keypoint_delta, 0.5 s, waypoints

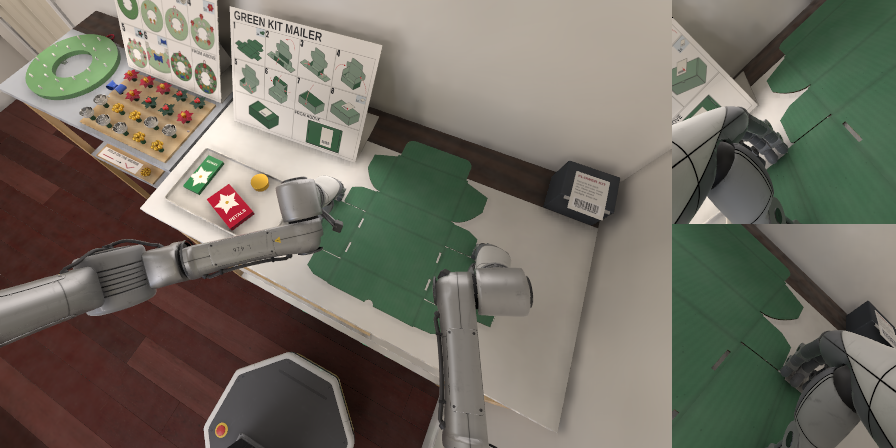R 290 709 182, 4 99 -10, 47 7 88, 78, tips 11 5 134, 25 102 135, 6 97 135, -11 97 131. L -52 709 361, -11 99 -3, -45 -7 -89, 77, tips 11 -5 134, 25 -100 135, 6 -96 135, -11 -97 131. Base. Camera 728, -4 91 41, 100 4 0

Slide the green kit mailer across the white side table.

R460504423501498500496501491t500500500i501491501m500500500r500500500 L462503423500498501496500493t500500499i500506501m500500501r500500500 B500500500
